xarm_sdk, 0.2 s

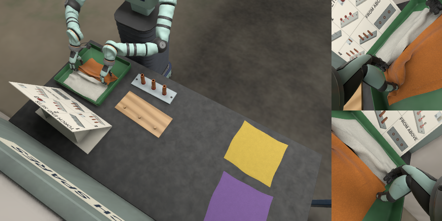R 586 -113 27, -7 1 -100, 100 -4 -7, 36, tips 13 15 104, 18 64 105, 4 64 105. L 574 102 30, -7 0 -100, -100 4 7, 48, tips 13 -11 105, 18 -71 106, 3 -71 106. Base. Camera 1015 725 1028, -38 -19 -91, -48 88 2
right.set_servo_cartesian([585.8, -112.6, 26.5, -175.8, -0.2, 87.9])
right.set_gripper_position(384)
right.move_thumb(12.7, 14.9, 104.4)
right.move_index(18.1, 63.8, 104.9)
right.move_middle(3.5, 64.1, 104.8)
left.set_servo_cartesian([574.0, 101.8, 30.3, 175.7, -0.2, -92.2])
left.set_gripper_position(505)
left.move_thumb(12.8, -10.9, 105.4)
left.move_index(17.8, -71.4, 105.9)
left.move_middle(3.4, -71.4, 105.7)
base.move(0.0, 0.0, 0.0)

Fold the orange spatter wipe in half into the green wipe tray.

right.move_thumb(12.2, 14.7, 104.8)
right.move_index(18.2, 63.8, 104.9)
right.move_middle(4.0, 64.4, 105.3)
left.set_servo_cartesian([571.7, 102.1, 33.6, 175.7, -0.2, -92.2])
left.set_gripper_position(686)
left.move_thumb(12.8, -0.1, 104.8)
left.move_index(17.6, -77.6, 105.5)
left.move_middle(3.4, -77.6, 105.5)
base.move(0.0, 0.1, 0.0)
